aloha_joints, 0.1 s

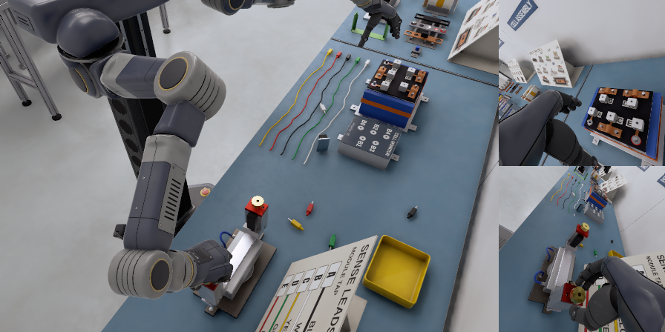R joints 7 106 121 64 -98 -101 -145, 487 -371 174, 0 -1 -100, 15 99 -1, 32, tips 15 23 124, 24 71 125, 6 71 126, -10 41 60, -21 40 54. L joints 85 69 -65 104 40 -94 55, 441 509 232, 8 1 -100, -59 -81 -6, 96, tips 15 12 123, 21 -106 124, 4 -106 125, -13 -107 122, -28 -104 102. Torso joints 638. Base. Camera 753 -587 902, -38 52 -76, 81 59 -1
[1.482, 1.210, -1.130, 1.808, 0.689, -1.635, 0.959, 1.00, 0.015, 0.012, 0.123, 0.021, -0.106, 0.124, 0.004, -0.106, 0.125, -0.013, -0.107, 0.122, -0.028, -0.104, 0.102, 0.121, 1.847, 2.108, 1.124, -1.706, -1.758, -2.535, 0.34, 0.015, 0.023, 0.124, 0.024, 0.071, 0.125, 0.006, 0.071, 0.126, -0.010, 0.041, 0.060, -0.021, 0.040, 0.054, 0.638, 0.000, 0.000, 0.000]

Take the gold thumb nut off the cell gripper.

[1.480, 1.210, -1.131, 1.806, 0.689, -1.633, 0.959, 1.00, 0.015, 0.012, 0.123, 0.021, -0.106, 0.124, 0.004, -0.106, 0.125, -0.013, -0.107, 0.122, -0.028, -0.104, 0.102, 0.037, 1.896, 2.057, 1.380, -1.512, -1.591, -2.296, 0.34, 0.015, 0.023, 0.124, 0.024, 0.071, 0.125, 0.006, 0.070, 0.126, -0.010, 0.039, 0.063, -0.021, 0.039, 0.059, 0.639, 0.000, 0.000, 0.000]
